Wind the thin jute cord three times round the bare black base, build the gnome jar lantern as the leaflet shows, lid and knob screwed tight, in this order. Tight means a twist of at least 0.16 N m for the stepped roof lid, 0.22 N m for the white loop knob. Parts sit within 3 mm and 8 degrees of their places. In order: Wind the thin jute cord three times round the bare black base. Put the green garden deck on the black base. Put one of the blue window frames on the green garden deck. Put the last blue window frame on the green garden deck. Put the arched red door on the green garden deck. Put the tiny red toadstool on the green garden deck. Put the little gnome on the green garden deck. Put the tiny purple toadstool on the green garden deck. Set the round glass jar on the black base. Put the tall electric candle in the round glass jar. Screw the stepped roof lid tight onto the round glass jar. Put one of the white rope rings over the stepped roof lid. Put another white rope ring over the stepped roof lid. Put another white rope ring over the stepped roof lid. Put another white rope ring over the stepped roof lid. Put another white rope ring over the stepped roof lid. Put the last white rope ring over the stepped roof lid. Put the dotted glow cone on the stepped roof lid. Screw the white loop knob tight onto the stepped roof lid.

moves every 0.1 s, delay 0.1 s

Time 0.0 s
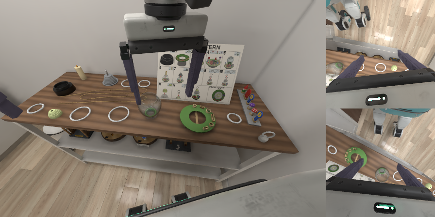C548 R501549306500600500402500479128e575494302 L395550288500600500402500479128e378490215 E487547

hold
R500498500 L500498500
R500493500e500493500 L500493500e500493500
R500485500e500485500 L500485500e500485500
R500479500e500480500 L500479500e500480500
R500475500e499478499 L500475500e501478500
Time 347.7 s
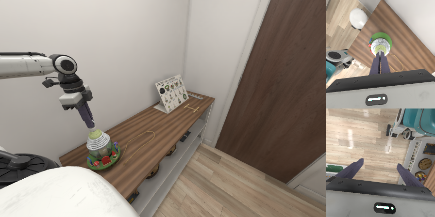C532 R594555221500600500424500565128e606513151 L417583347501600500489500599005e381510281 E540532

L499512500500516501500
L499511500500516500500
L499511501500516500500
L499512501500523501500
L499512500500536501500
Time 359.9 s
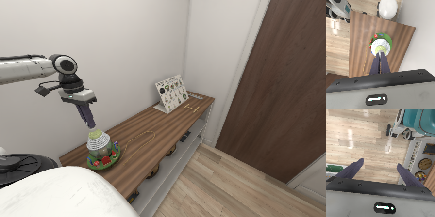C532 R594555221500600500424500565128e606513152 L417583347500600500408500539005e378517282 E540532

L500511502500548500500
L500512501500548500500
L500512501500547500500
L500512501500547500500
L500511501500548500500
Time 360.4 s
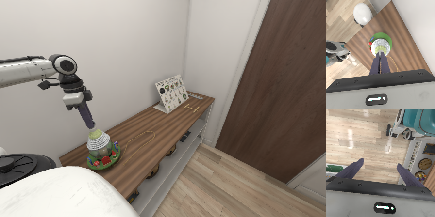C532 R594555221500600500424500565128e606513152 L417583347500600500472500596005e378521283 E540532

L500512501500548500500
L500512501500548500500
L500511501500548500500
L500512501500548500500
L500512501500547500500
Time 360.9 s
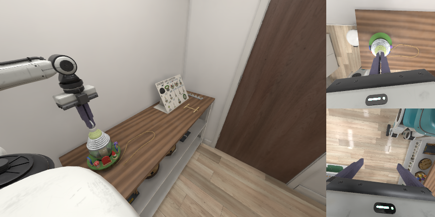C532 R594555221500600500424500565128e606513151 L417583347500600500557500582005e377524284 E540532

L500511501500547500500
L500511501500546500540
L500511501500530500540
L500511501500512500540
L499510500500503500533
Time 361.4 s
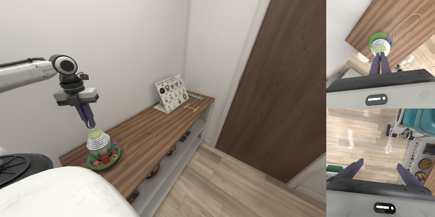C532 R594555221500600500424500565128e606513151 L417583347501600500598499519017e377526284 E540532

hold
L498511500
hold
L498509500
L498506500499498499500
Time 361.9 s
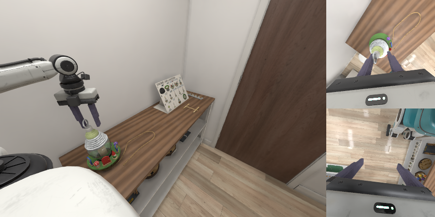C532 R594555221500600500424500565128e606513151 L417583347500600501599500517050e377526284 E540532

L499503500499483499500
L499501499500465499500
L499500499500456499500
L500499500500454499500
L501498500500454500500
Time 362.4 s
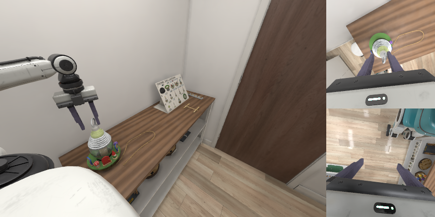C532 R594555220500600500424500565128e607513151 L417583346500600500577500564050e377524283 E540532

L500499500500454500500
L500500500500454500500
L500500500500454500500
L500500500500454499500
L500501500500454499500
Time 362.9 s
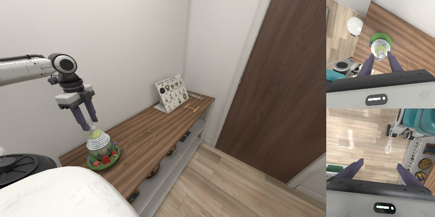C532 R594555220500600500424500565128e606513151 L417583346500600500501500600050e378519282 E540532

L500501500499454500500
L500500500500454500500
L500500500500455500500
L500500500500455500500
L500500500500454500500
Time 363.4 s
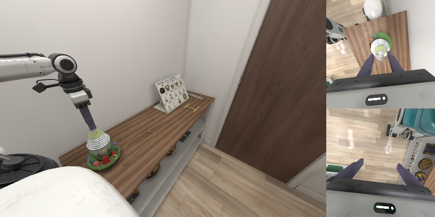C532 R594555221500600500424500565128e606513151 L417583346500600500424500565050e380514281 E540532

L500500500500454499500
L501500500500454499500
L500500500500454500500
L500501500500454500500
L500501500500455499500
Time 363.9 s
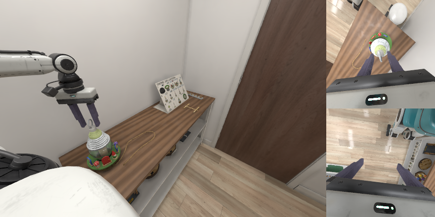C532 R594555220500600500424500565128e606513151 L417583346500600500401500483050e382508280 E540532

L500500500500455500500
L500499500500454500500
L500500500500454499500
L500500500500454499500
L500500500500454500500
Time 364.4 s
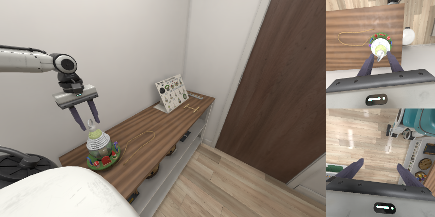C532 R594555220500600500424500565128e606513151 L417583347500600500449500414050e385501279 E540532

L500500500500455500500
L500500500500455500500
L500500500500454500500
L501500500500454499500
L500500500500454499500
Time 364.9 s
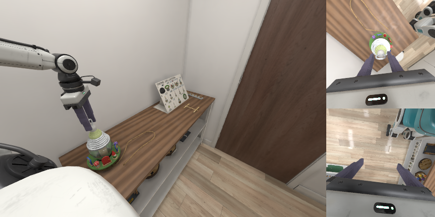C532 R594555220500600500424500565128e606513151 L417583346500600500533500406050e391493279 E540532

L500500500500454500500
L500500500500455500500
L500500500500469500500
L500500500500487500500
hold
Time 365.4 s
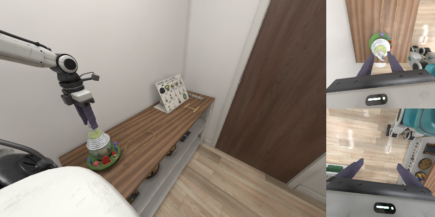C532 R594555220500600500424500565128e606513151 L417583346500600500587500450050e399485280 E540532

hold
L500500500501500500460
L500500500500500500460
L500500500500500500460
hold
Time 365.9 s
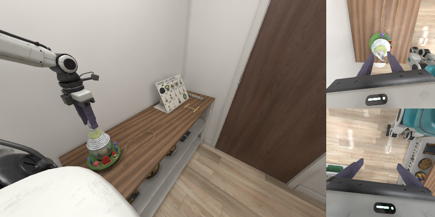C532 R594555221500600500424500565128e606513151 L417583346500600500587500451050e399485280 E540532

L500500500500500500460
L500500500500501500479
hold
L499501500500500500500
L499502500
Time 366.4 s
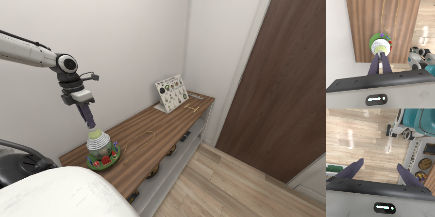C532 R594555220500600500424500565128e606513151 L417583347500600500587500451005e399485280 E540532

L499505500
L499508500
L499510500
L499511500
L499511500
L499512500500506500500
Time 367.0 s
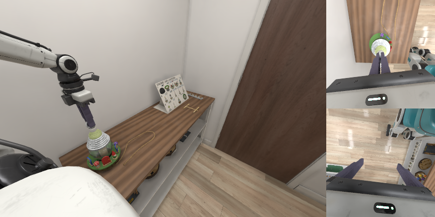C532 R594555221500600500424500565128e606513151 L417583347500600500587500451005e399485281 E540532

L499512500500524500500
L499512500500540500500
L498512500500546500500
L498512500500548500500
L499512500500548501500
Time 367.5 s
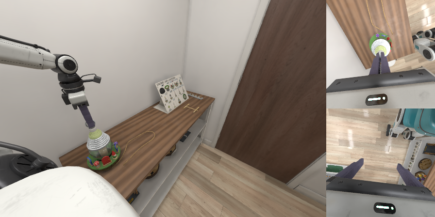C532 R594555221500600500424500565128e606513151 L417583347501600501553500415005e393491280 E540532

L498512501500548501500
L498512501500548501500
L498512501500548501500
L498512501500548501500
L498512502500548501500
